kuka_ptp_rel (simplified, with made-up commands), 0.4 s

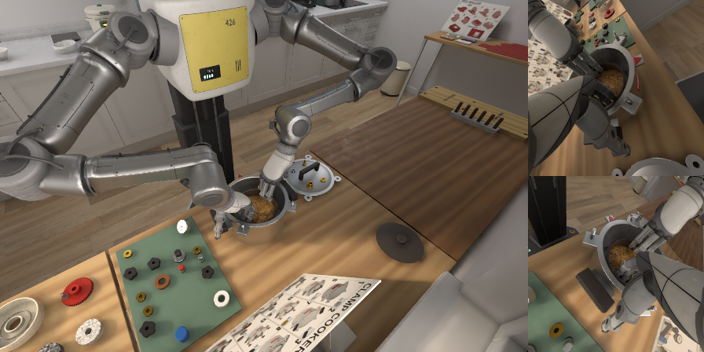R joints 43 62 -63 126 78 -65 -35, 463 -206 91, 5 -23 -97, -20 95 -23, 85, tips 10 -5 134, 25 98 137, 7 96 135, -11 97 132. L joints 67 39 -95 128 47 -56 33, 421 -4 92, -5 23 -97, -19 95 24, 85, tips 10 4 133, 25 -98 137, 6 -97 136, -11 -97 132. Torso joints 802. Base. Camera 839 -387 703, -55 44 -71, 61 79 2

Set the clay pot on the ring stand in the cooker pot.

R: PTP_REL {A1 2.20, A2 3.44, A3 4.78, A4 3.32, A5 9.05, A6 0.62, A7 -0.58}
R: GRIP(76.8)
R: SET_index({index_x 0.1, index_y 6.8, index_z 0.4})
R: SET_middle({middle_x 0.1, middle_y 13.1, middle_z 1.3})
R: SET_ring({ring_x -0.2, ring_y 1.5, ring_z 0.6})
L: PTP_REL {A1 2.50, A2 3.09, A3 3.75, A4 5.00, A5 1.60, A6 0.95, A7 1.31}
L: GRIP(75.4)
L: SET_index({index_x 0.0, index_y -6.3, index_z 1.3})
L: SET_middle({middle_x 0.6, middle_y -10.4, middle_z 0.7})
L: SET_ring({ring_x -0.6, ring_y -2.5, ring_z 0.9})
